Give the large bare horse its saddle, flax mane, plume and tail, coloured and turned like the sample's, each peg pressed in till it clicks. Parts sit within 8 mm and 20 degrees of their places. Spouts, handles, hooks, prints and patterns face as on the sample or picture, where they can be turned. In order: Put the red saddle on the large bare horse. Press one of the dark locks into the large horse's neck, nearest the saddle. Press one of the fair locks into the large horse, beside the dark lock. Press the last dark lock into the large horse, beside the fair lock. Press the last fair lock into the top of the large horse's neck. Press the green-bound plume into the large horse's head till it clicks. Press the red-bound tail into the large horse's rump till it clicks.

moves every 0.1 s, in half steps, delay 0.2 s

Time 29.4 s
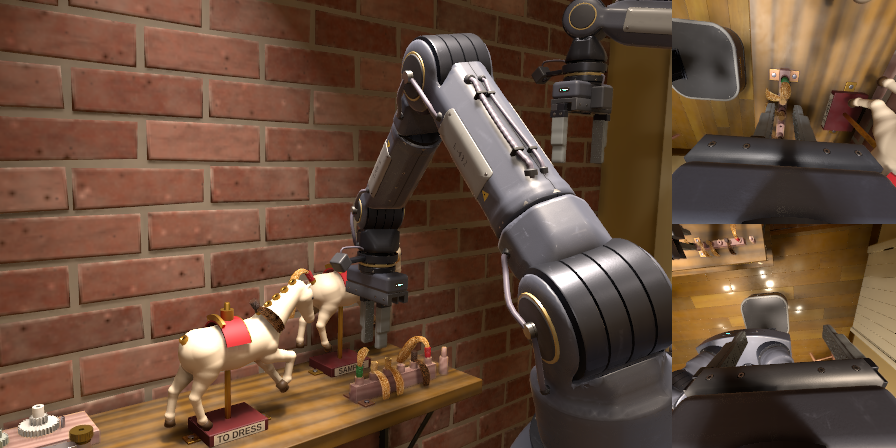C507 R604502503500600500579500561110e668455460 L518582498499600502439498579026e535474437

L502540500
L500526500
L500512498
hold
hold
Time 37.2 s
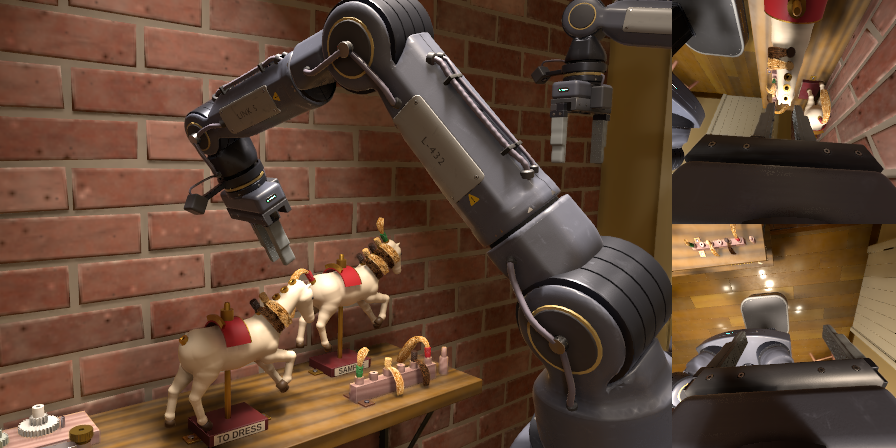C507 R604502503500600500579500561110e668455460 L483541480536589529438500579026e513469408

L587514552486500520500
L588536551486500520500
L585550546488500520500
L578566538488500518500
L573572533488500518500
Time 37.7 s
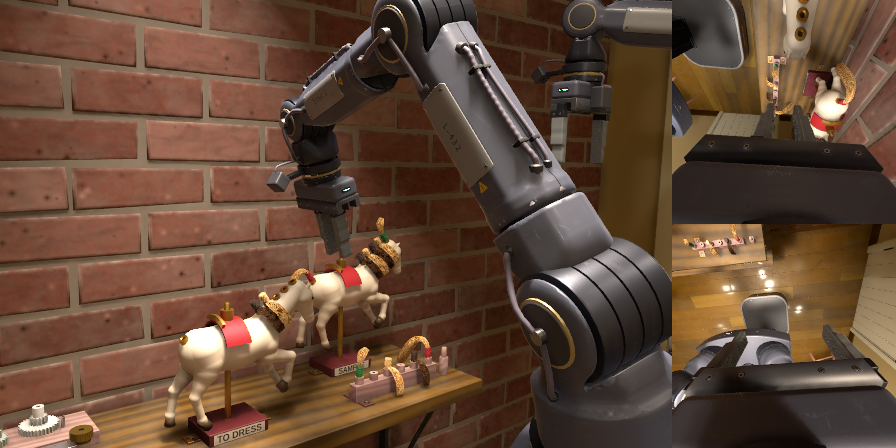C507 R604502503500600500579500561110e668455460 L503541494522596519438499579026e525465416

L569576532488500520500
L567574532488500520500
L567578532489500516500
L561578529492500511500
L543572521496500507500
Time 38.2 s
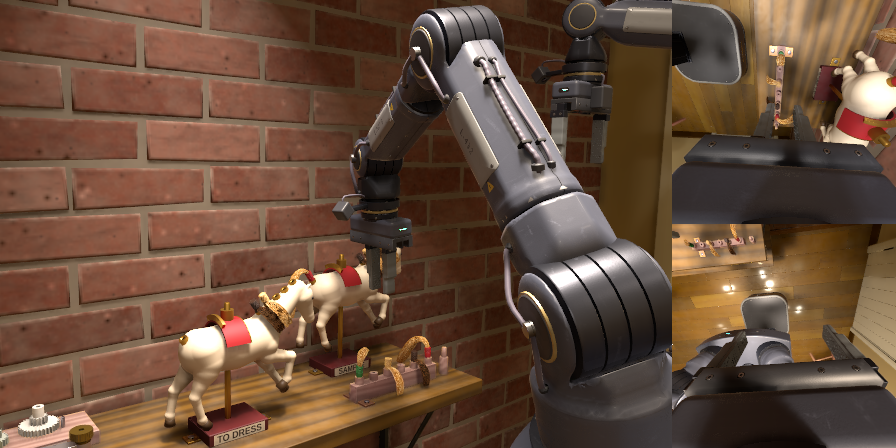C507 R604502503500600500579500561110e668455460 L523561505504600506439498579026e537468432

L528564514499500504500
L515550507
L509534504
hold
L500504498
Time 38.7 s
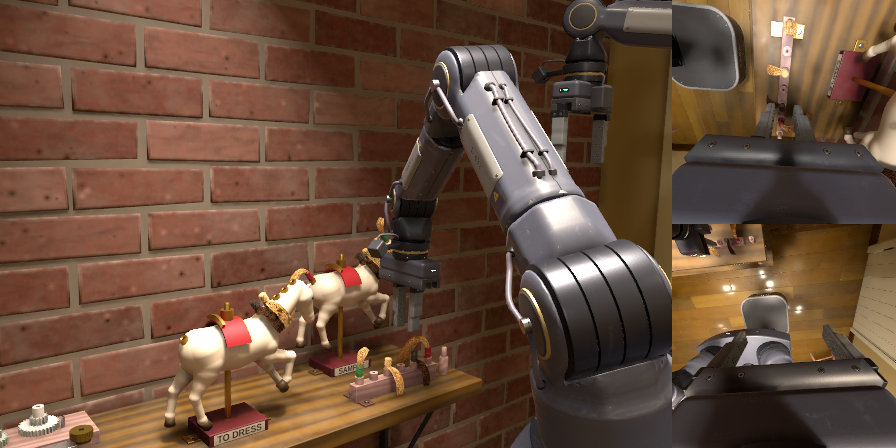C507 R604502503500600500579500561110e668455460 L534579510498600502439497579026e545476444

hold
hold
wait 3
L499498496
hold
hold
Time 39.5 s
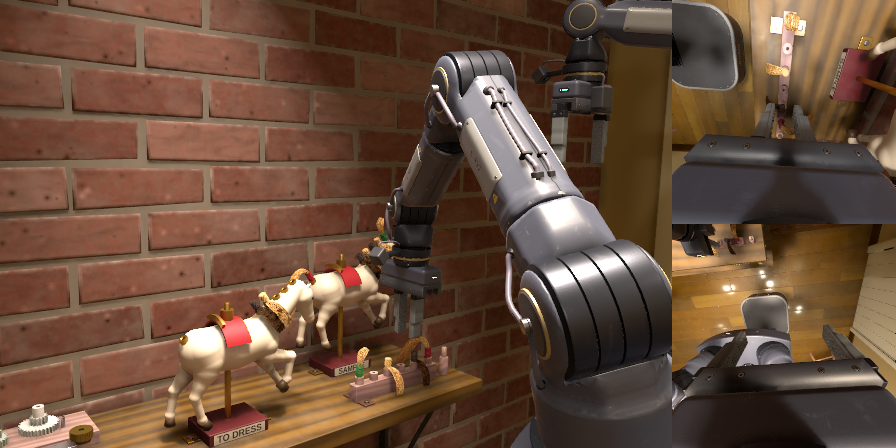C507 R604502503500600500579500561110e668455460 L534581510498600502439497579026e545477445

hold
L509510504e496510509
L518522512
L522538515
L518546512500500500500
L511542506
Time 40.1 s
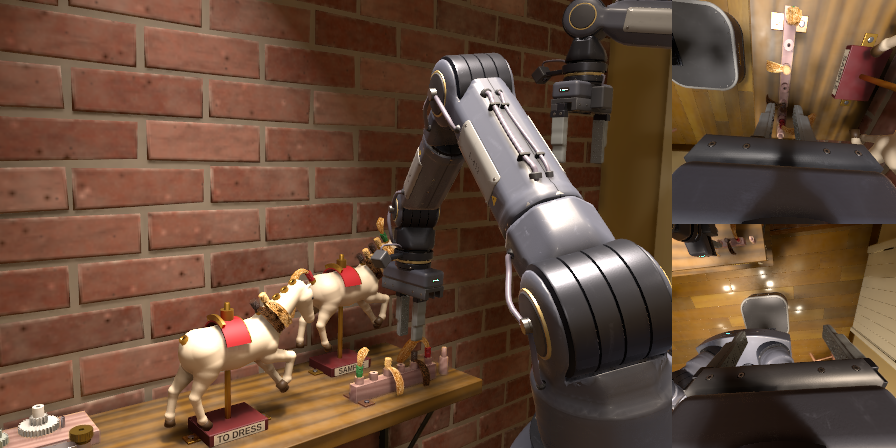C507 R604502503500600500579500561110e668455460 L536583511498600502439497579026e545479447

L504530501
L500514498
L498504498
hold
L498498498500500500474
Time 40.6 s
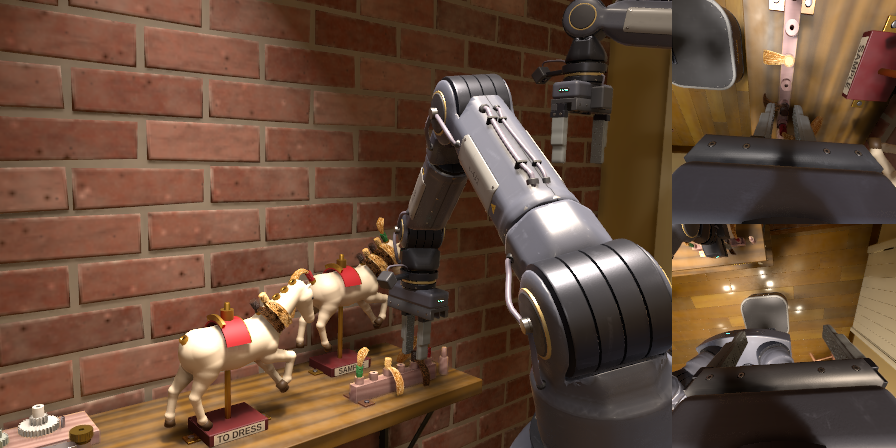C507 R604502503500600500579500561110e668455460 L538592513498600502439498579026e546484451

hold
hold
hold
hold
hold
hold
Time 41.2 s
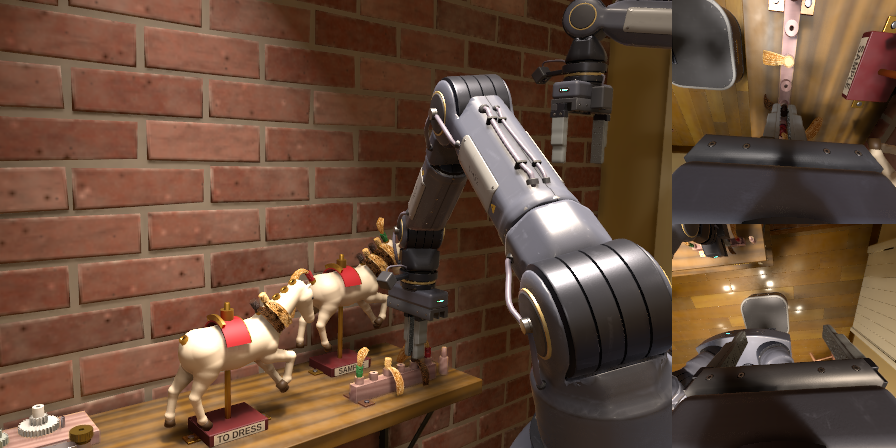C507 R604502503500600500579500561110e668455460 L538592513498600502439498579008e546484451

hold
L500484498
L500464498
L500434498
L498412498
L495394495
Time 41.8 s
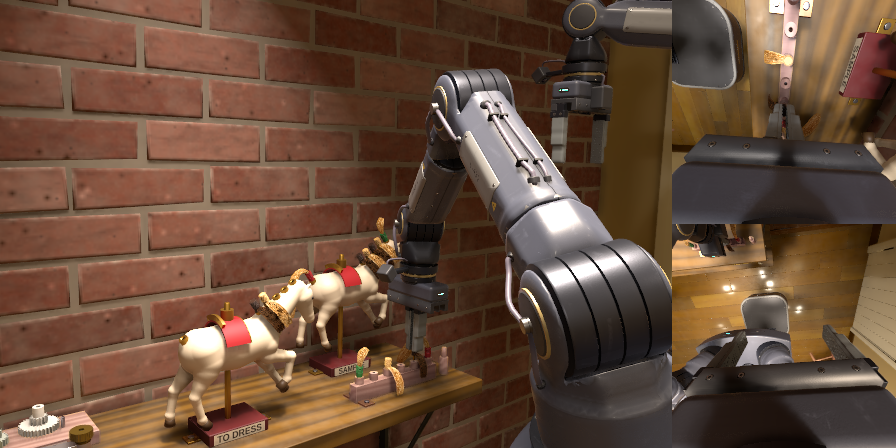C507 R604502503500600500579500561110e668455460 L538587514498600502439498579005e546482450

L489390492501500496500
L478390485504500493500
L466396479506500489500
L448406467511500486500
L435418460511500484500
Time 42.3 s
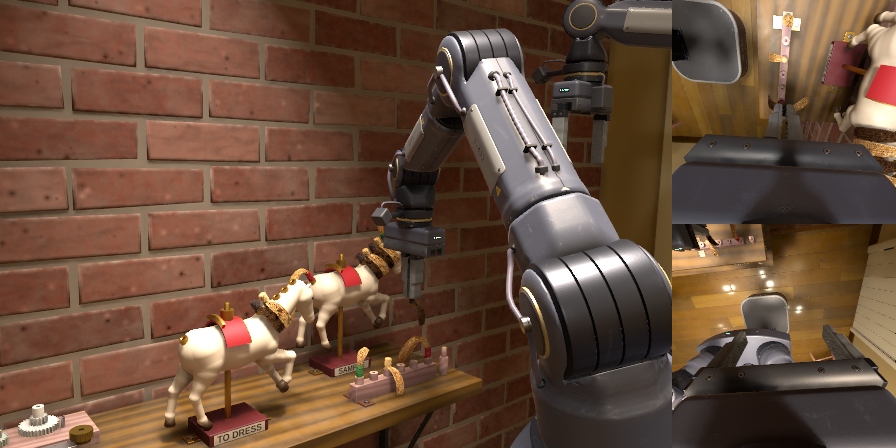C507 R604502503500600500579500561110e668455460 L535561512502600504439498579005e545472440

L426432454512500482500
L422444453512500482500
L417450448514500480500
L415452448514500480500
L413456446514500482500
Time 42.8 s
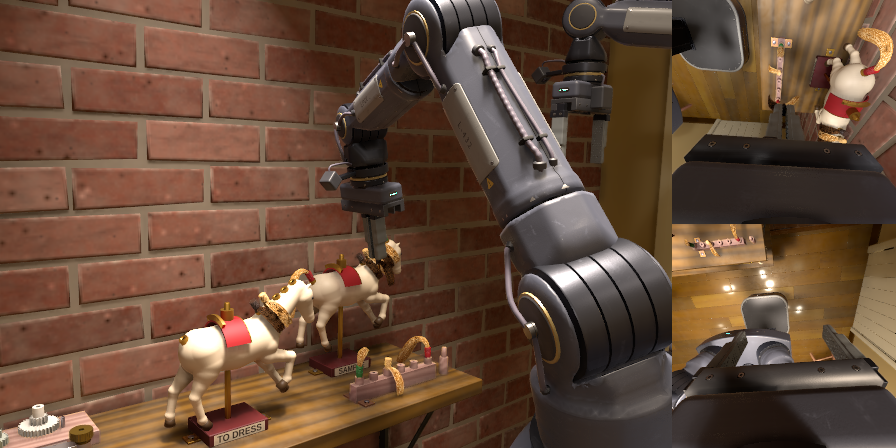C507 R604502503500600500579500561110e668455460 L518543502516598514438499579005e533464423

L411462445512500482500
L410474443512500482500
L410488443512500482500
L410504441514500482500
L412518439512500482500
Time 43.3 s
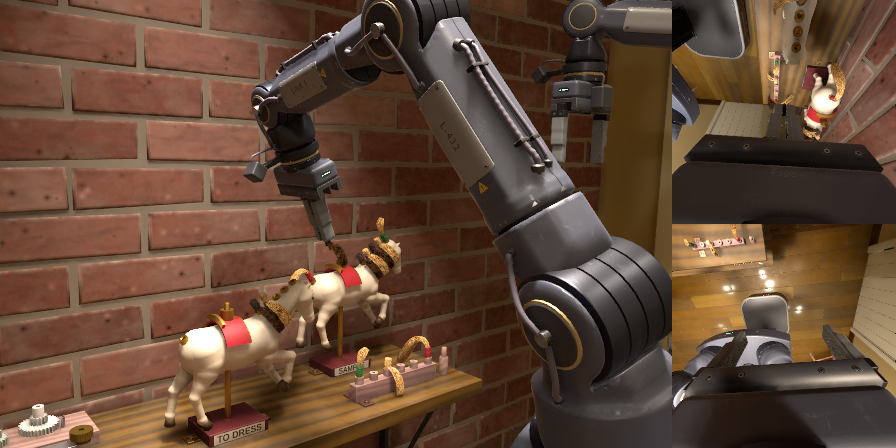C507 R604502503500600500579500561110e668455460 L495534488532591525438500579005e521465411

L420528443509500486500
L430536451506500491500
L455544470505500495500
L478550485
L500542500
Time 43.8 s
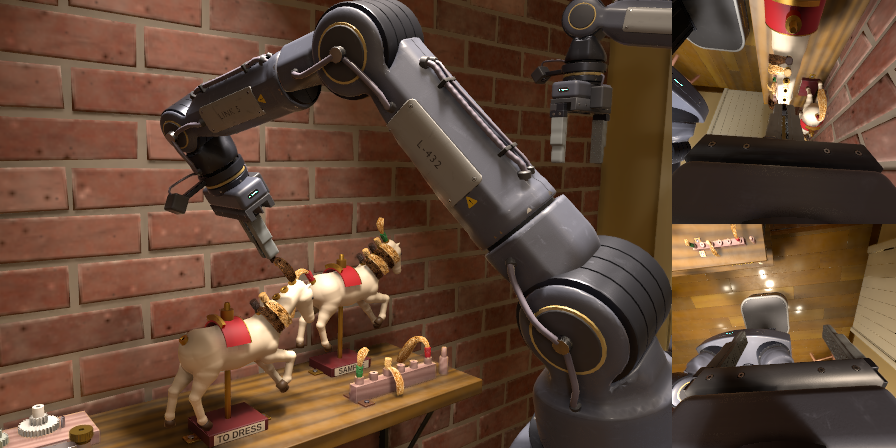C507 R604502503500600500579500561110e668455460 L474540475542584533438500579005e509472406

L509528504
L509514504
hold
hold
hold
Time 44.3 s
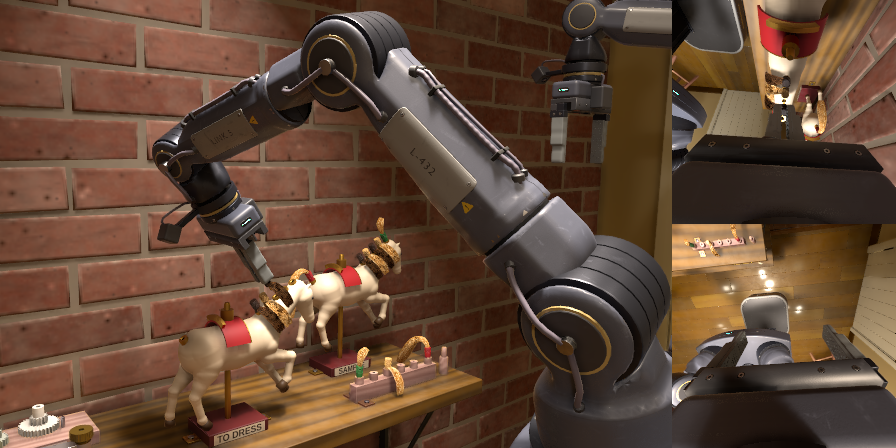C507 R604502503500600500579500561110e668455460 L474548475543584534438500579006e506475407

hold
hold
hold
L502500500
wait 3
L506506501
L509516504
L513522507
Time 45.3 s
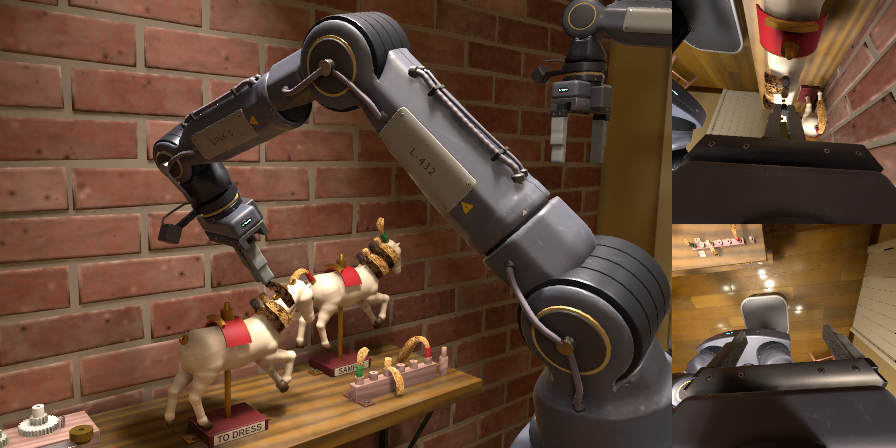C507 R604502503500600500579500561110e668455460 L474548475543584534438500579008e506475407

L513520507
L513518507
L513518507
L509512504
hold
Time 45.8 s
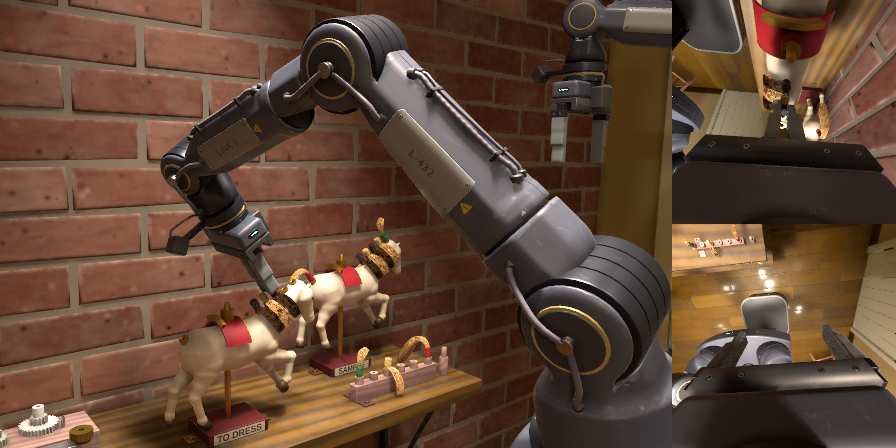C507 R604502503500600500579500561110e668455460 L476553477543584534438500579008e506475408

hold
hold
L506508501
L504504499500500500518
L504502499
L504500499
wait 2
